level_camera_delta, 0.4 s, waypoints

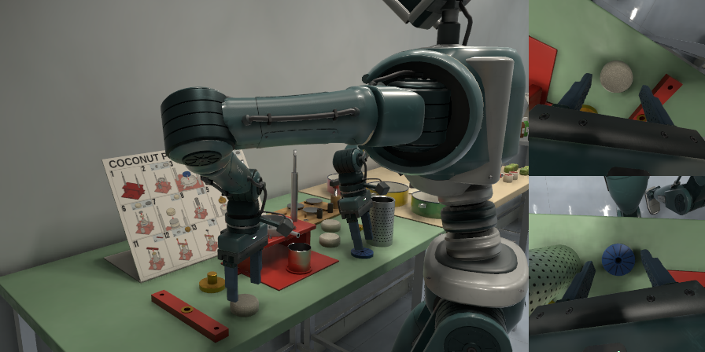R 254 445 1129, 21 97 -12, -50 0 -87, 72. L -41 431 848, 0 100 0, -50 0 -86, 75. Base. Camera 485, 0 24 97, 100 0 0

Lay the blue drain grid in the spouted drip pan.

R500525500 L500500500 B500500500
